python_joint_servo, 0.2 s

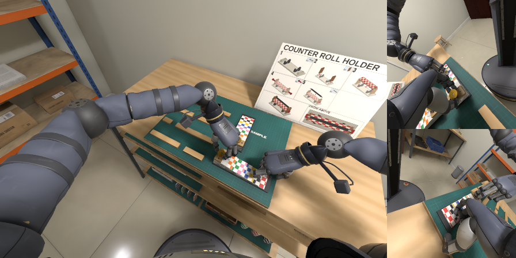R joints 93 87 -122 125 111 -44 -67, 323 -274 25, 0 2 -100, 8 100 2, 34, tips 15 13 110, 15 81 110, 7 43 74, -10 40 66, -21 39 60. L joints 78 5 -90 79 112 -70 -68, 411 -121 67, 0 0 -100, 71 70 0, 19, tips 15 -30 124, 24 -64 126, 6 -64 125, -10 -42 56, -22 -42 51. Torso joints 714. Base. Head -3 51. Camera 125 -4 560, 63 -4 -78, -6 -100 0
right.servo_j([1.628, 1.519, -2.129, 2.174, 1.938, -0.770, -1.167])
right.gripper.move(0.034)
right.move_thumb(0.015, 0.013, 0.110)
right.move_index(0.015, 0.081, 0.110)
right.move_middle(0.007, 0.043, 0.074)
right.move_ring(-0.010, 0.040, 0.066)
right.move_little(-0.021, 0.039, 0.060)
left.servo_j([1.357, 0.086, -1.571, 1.371, 1.963, -1.228, -1.191])
left.gripper.move(0.019)
left.move_thumb(0.015, -0.030, 0.124)
left.move_index(0.024, -0.064, 0.126)
left.move_middle(0.006, -0.064, 0.125)
left.move_ring(-0.010, -0.042, 0.056)
left.move_little(-0.022, -0.042, 0.051)
torso.move(0.714)
base.move(0.000, 0.000, 0.000)
head.move(-0.059, 0.891)

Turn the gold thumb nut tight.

right.servo_j([1.622, 1.510, -2.136, 2.169, 1.917, -0.765, -1.155])
right.gripper.move(0.035)
right.move_index(0.014, 0.084, 0.113)
left.servo_j([1.354, -0.082, -1.553, 1.126, 2.008, -1.550, -1.637])
left.gripper.move(0.004)
left.move_thumb(0.015, -0.043, 0.121)
left.move_index(0.023, -0.055, 0.123)
left.move_middle(0.006, -0.058, 0.123)
left.move_ring(-0.010, -0.043, 0.055)
left.move_little(-0.021, -0.041, 0.051)
